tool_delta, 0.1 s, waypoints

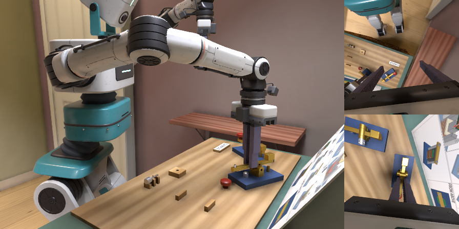R 221 290 686, 2 100 -3, 42 -4 -91, 11. L 122 37 1043, 0 100 0, 14 0 99, 128. Base. Camera 359, 0 22 98, 100 0 0

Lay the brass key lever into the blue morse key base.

R499501510504500500489 L500500500 B500500500
